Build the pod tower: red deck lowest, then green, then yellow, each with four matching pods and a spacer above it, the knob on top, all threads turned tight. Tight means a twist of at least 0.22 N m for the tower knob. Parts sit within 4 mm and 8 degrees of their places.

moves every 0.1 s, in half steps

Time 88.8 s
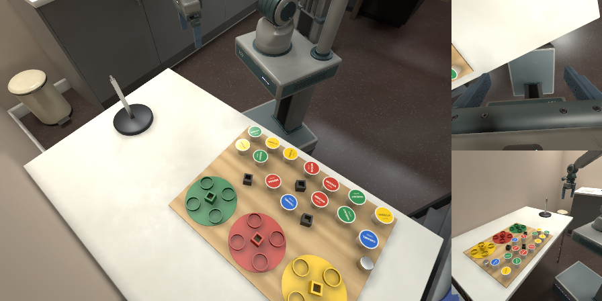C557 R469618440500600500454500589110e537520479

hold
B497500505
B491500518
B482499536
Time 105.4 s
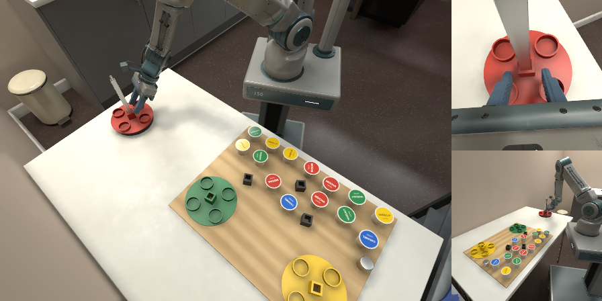C557 R409669415443576469452499587043e487552413

R590468487500496497500e560450492
R594490451504494495505e559464475
R588498431505492494500e558470471
R586500422504492492503e557476469
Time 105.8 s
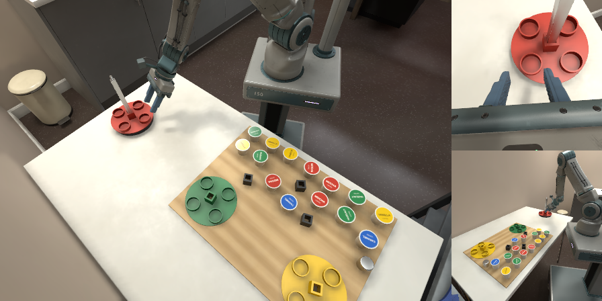C557 R427665408446578468448499586050e499543409

R582502416504490492500
R580502414505490494503
R579502415505490494500
R582502416502492493500
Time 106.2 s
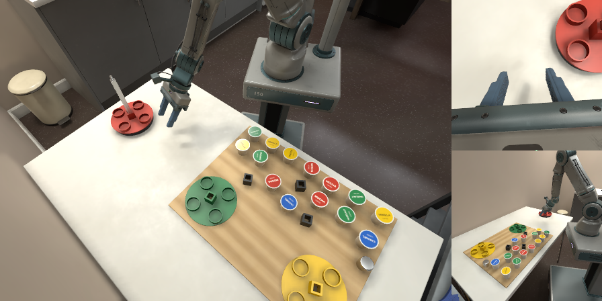C557 R441665393452581468443499583056e511539403

R581500418502492493500
R585500420505490494504
R588500424505490494500
R590502427505490494500
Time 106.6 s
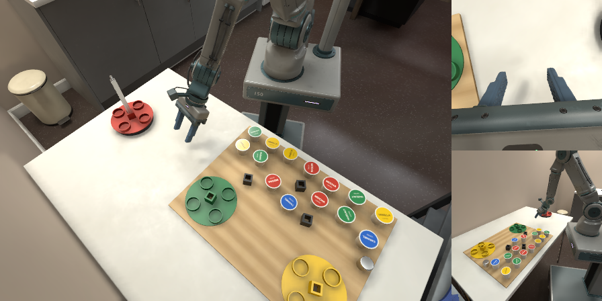C557 R460666374458585467438499578060e522537399

R592502430504492495500
R595502433504492495500
R597500436505492494500
R598500441505490494503
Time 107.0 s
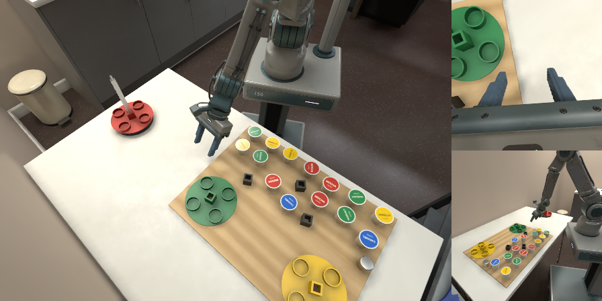C557 R479666361463587468433500575060e535535395

R601500444504490495500
R603502447504492495500
R603502447505492494500
R603502447506492495500
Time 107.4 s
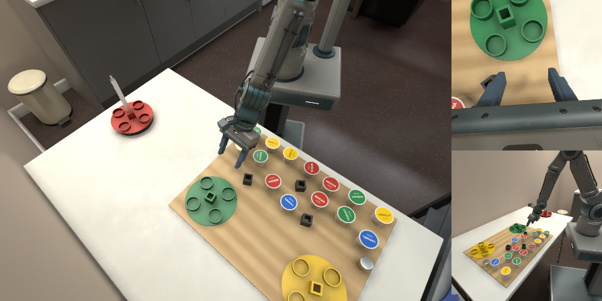C557 R500666349469590469429500570063e548535393

R601502448506490495500
R604500449504490495500
R600500449504492495500
R589500455504494495500
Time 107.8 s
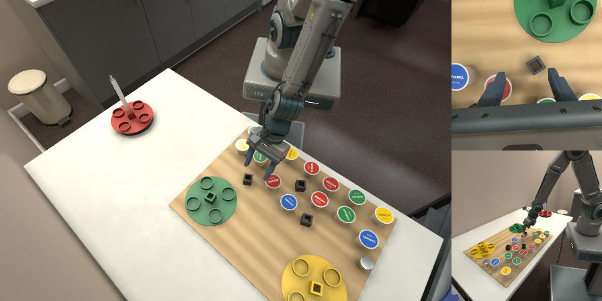C557 R520666339474592470425500566063e560536392

R569502465505494496500
R540500480
R518500491
hold
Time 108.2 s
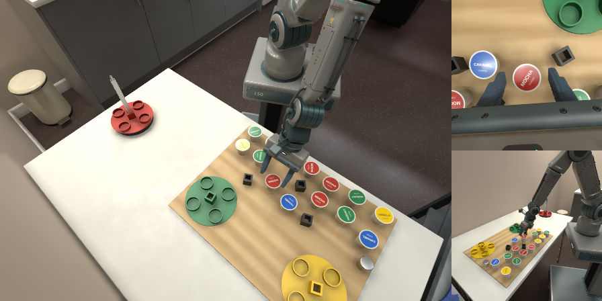C557 R530667334476593471423500564063e565537392

hold
hold
hold
R498510501
R498524501
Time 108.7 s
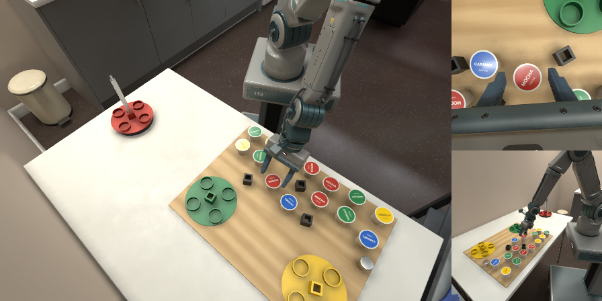C557 R530667334476593471423500564063e565538391

R500536500
R500538500500500500497
R500534500
R500528500500500500497
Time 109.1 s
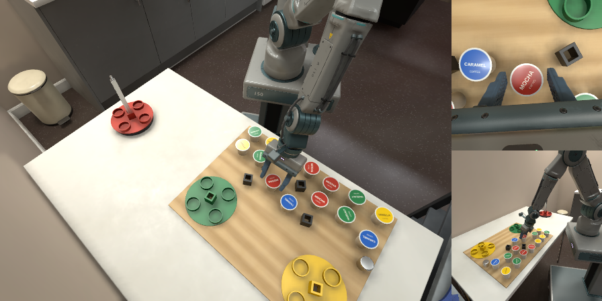C557 R530674334476593471423500564060e566542386

R500518500
R500506500500500500497
hold
R500498500500500500497
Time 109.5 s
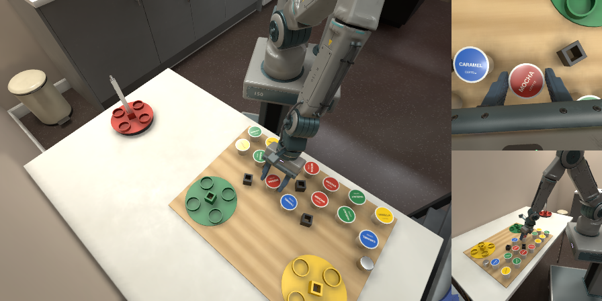C557 R530676334476593471423500564054e566544384

R500500500
R500500500500500500497
hold
R498496501
R500480500
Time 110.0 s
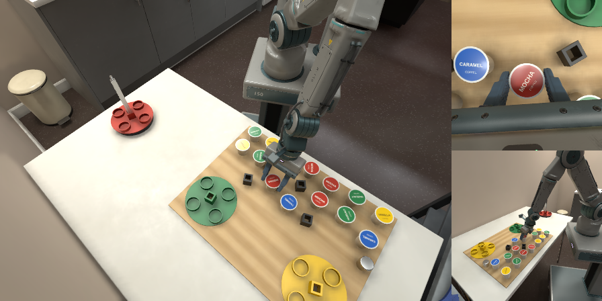C557 R530676334476593471423500564049e566544384

R494460502
R476440515
R451436535500498500500
R427450553
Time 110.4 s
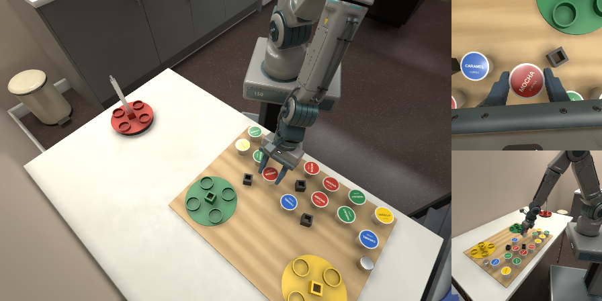C557 R526666337476593471423500563049e561536393

R413472561
R407490566
R405498567
R405502570
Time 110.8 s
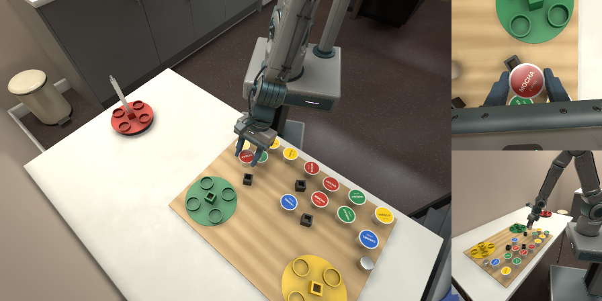C557 R510662348476593471422500563049e546531401

R406504568500498500500
R405504567
R404502568
R405502567
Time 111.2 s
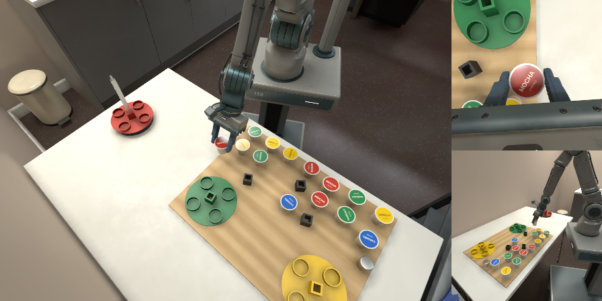C557 R491663362476593471422500562049e528530409

R407502566
R408504564500500500500
R411504565
R413502564500500500500
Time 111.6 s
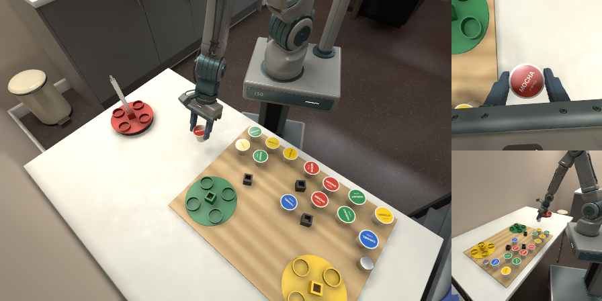C557 R473664375477593471421500562049e511531422

R413502564
R410502566500500500500e427526603
R406504568
R402504569
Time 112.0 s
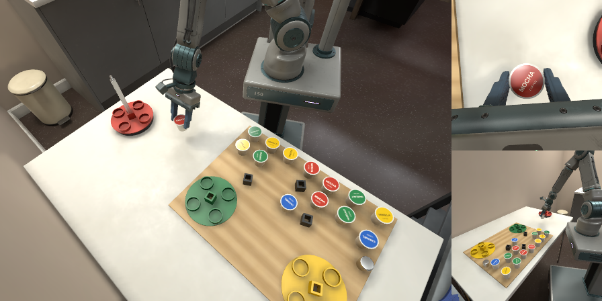C557 R456664388477593471421500561049e497536442

R405504570500500500500
R406502568
R405502570
R404504568498498501500
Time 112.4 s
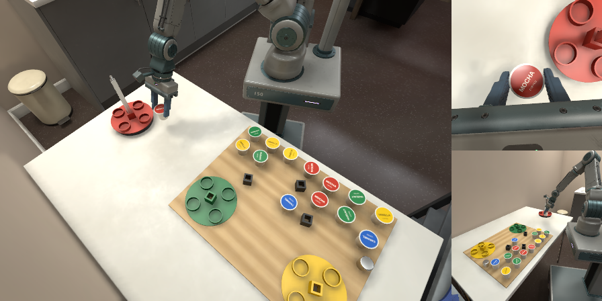C557 R436665402477593471421500561049e487546463

R405504567
R405504567
R407504566e474564562
R419504559e477558550
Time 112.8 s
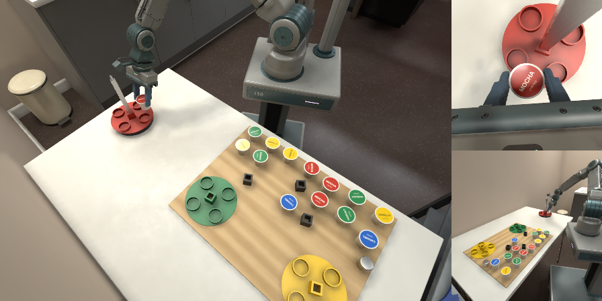C557 R417666415478593470420500560049e481559479

R439502546e483544533
R462500526501500502500
hold
hold
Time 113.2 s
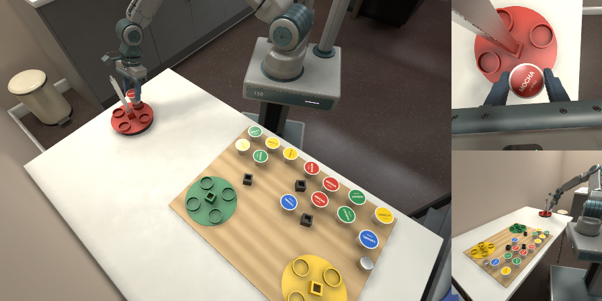C557 R406666423477593470420500559049e479565484

hold
R500500500
R500508500
R500522500
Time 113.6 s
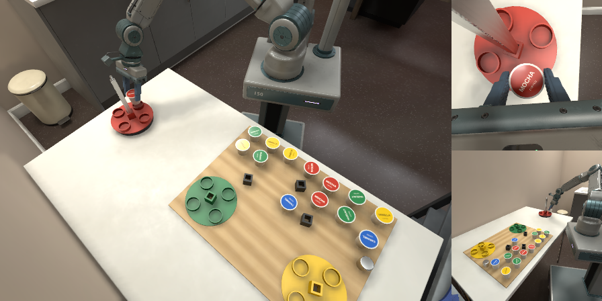C557 R406667423477593470420499560049e479565484

R500532500
R500532500
R500522500
R503510500502500499500
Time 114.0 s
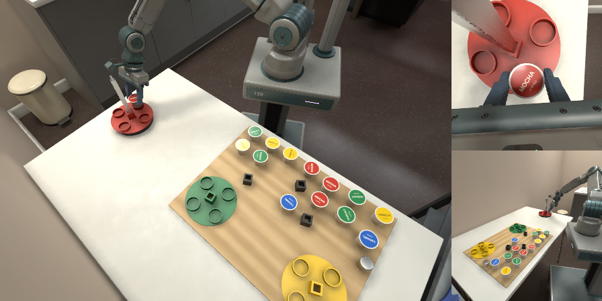C557 R406673423477593470420499560049e476567483

R500502500
hold
R500500500
R502500499500498500511
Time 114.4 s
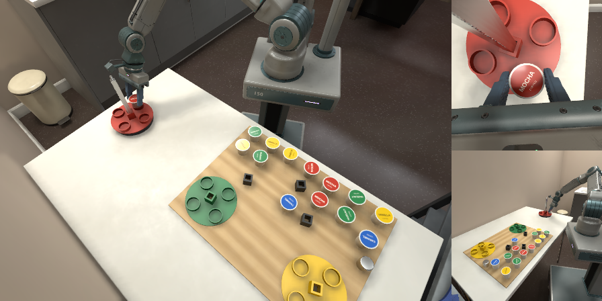C557 R406673423478593471420499560049e476568482

hold
hold
hold
R500490500
R500470500
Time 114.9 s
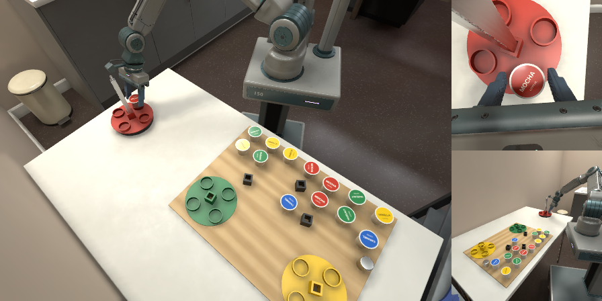C557 R406673423478593471419499559060e476568483

R509454508
R521448521
R544460512500496500500e540466523
R571482478500490500500
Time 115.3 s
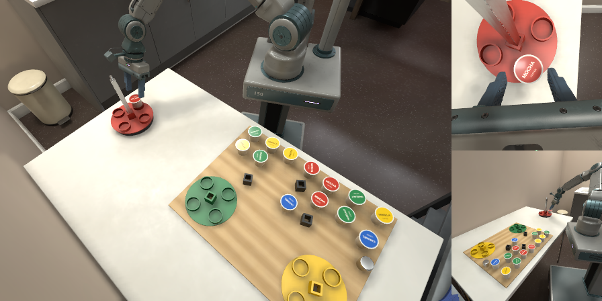C557 R409664426478593471419499559060e482561485

R588500444500488500500
R591504428500486500500
R590504427500486500500
R588502428499486498500
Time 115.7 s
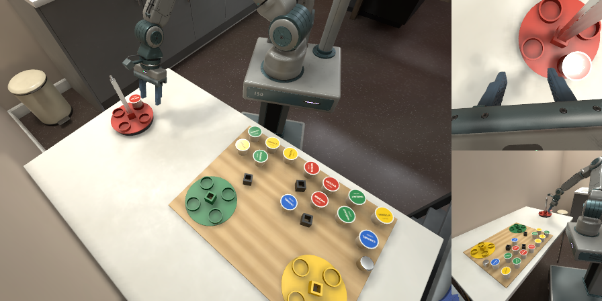C557 R428664413480593469414499551060e486552478

R588502424499488498500
R588502424499488498500e510466440
R588502424500486500500e510468434
R586502425500486500500
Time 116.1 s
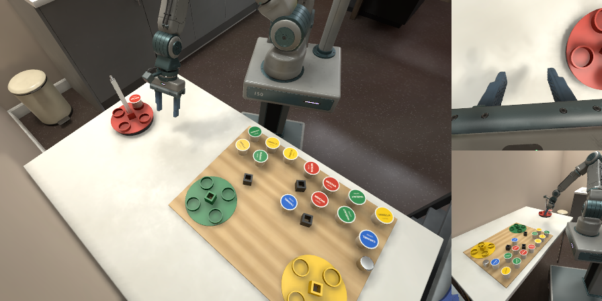C557 R444664400483593467410499544060e489545466

R586502425500488500500
R586502425500488500500
R587500426500486500500
R587502426500486500500
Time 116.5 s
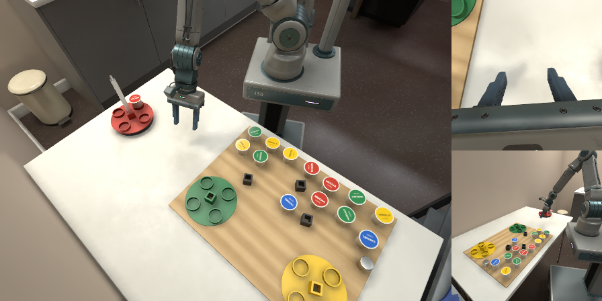C557 R463665383486593466406499535060e494538448

R587502426499488498500
R589502425499488498500
R588502428500486500500
R590502430500486500500
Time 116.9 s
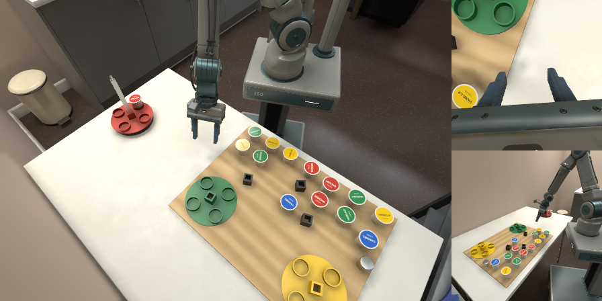C557 R478665370489593464404500527060e502534429

R594502431500486500500
R593502434500488500500
R596502435500488500500
R598502438500486500500
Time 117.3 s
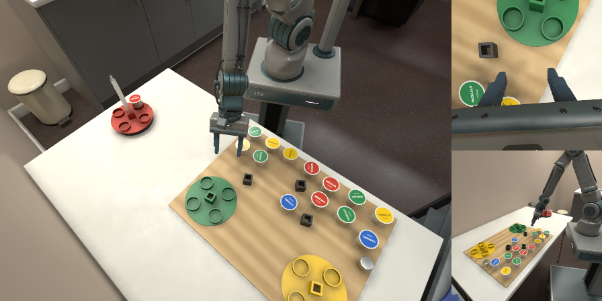C557 R497665356492593463402499519060e515532413

R600502439500486500500
R599502442500486500500
R601502444500486500500
R602502445500488500500
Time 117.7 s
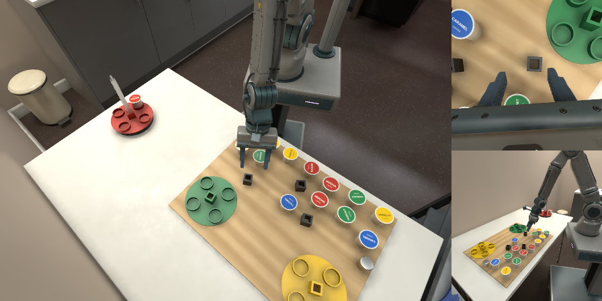C557 R519666342496593463400499508060e529533402

R602502445500488500500
R602502445500486500500
R600502447499486498500
R600502447499488498500
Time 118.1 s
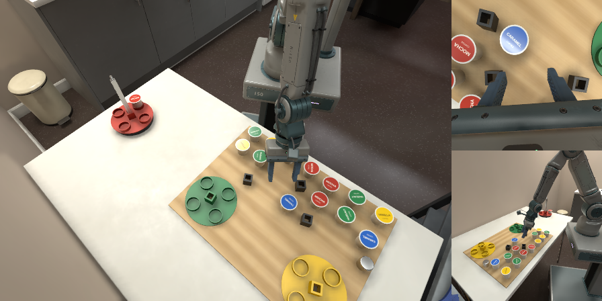C557 R537666333499593463400499500060e541535395

R602502445500488500500
R600502447500488500500
R586500455500488500500
R565500466500490500500
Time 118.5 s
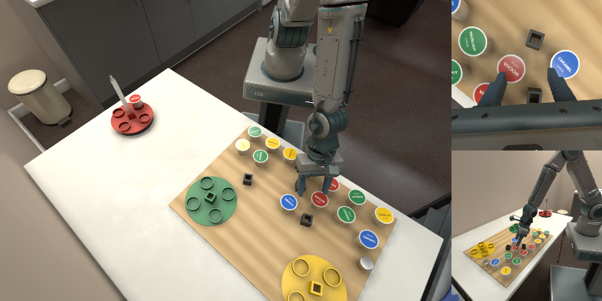C557 R559667321503593463400499491060e551538389

R539500478e505510486
R517500490499498498500e497506492
hold
hold
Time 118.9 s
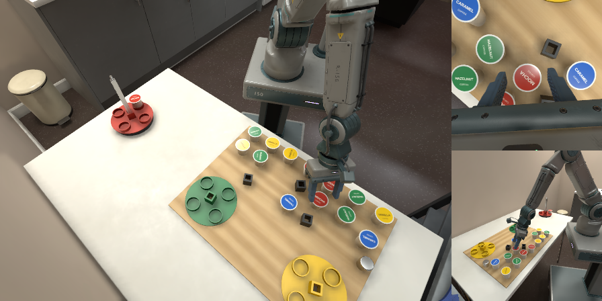C557 R564667318504593463401500489060e552539387

hold
R500512500
R500524500
R501534502
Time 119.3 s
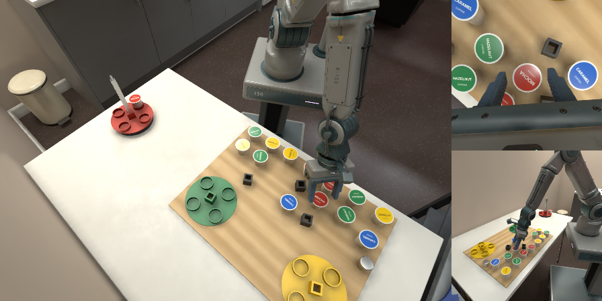C557 R564669318504593463401500489060e553541386

R500538500500500500497
R498536501
R500530500500500500497
R500516500
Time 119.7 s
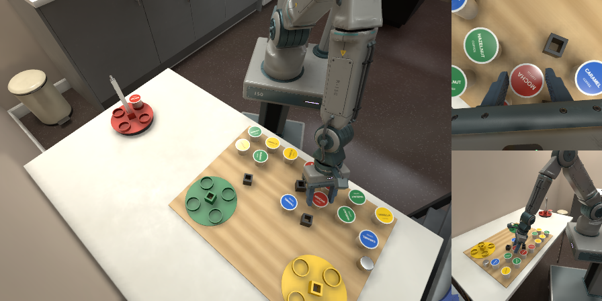C557 R564676318504593463401500489054e557544381

R500504500500500500497
R500500500
R500500500500500500497
hold
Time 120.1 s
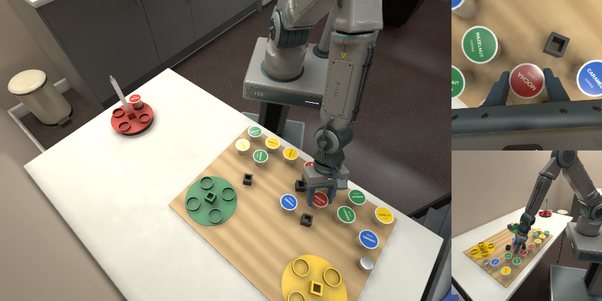C557 R564676318504593463401500489049e557545381

R500500500500500500497
R500496500
R500480500
R495458504
R476438518500498500500
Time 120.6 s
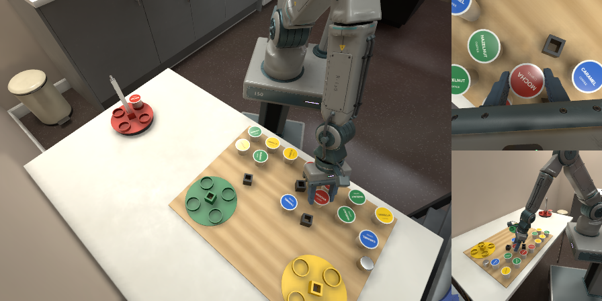C557 R564671318504593463401500488049e555543383

R452432536500496500500
R427446553500494500500
R413466564500492500500
R408482567500492500500
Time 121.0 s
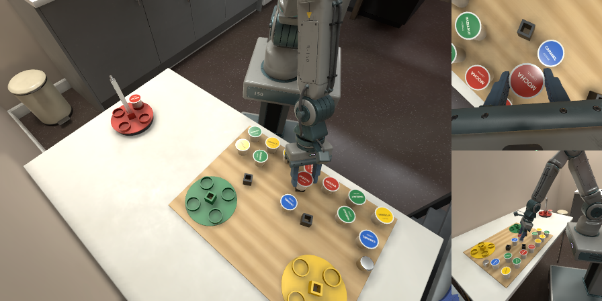C557 R549661329506593463401499484049e540534396

R406490571500492500500
R406494571502492499500
R406496571502492499500
R403496571500492500500
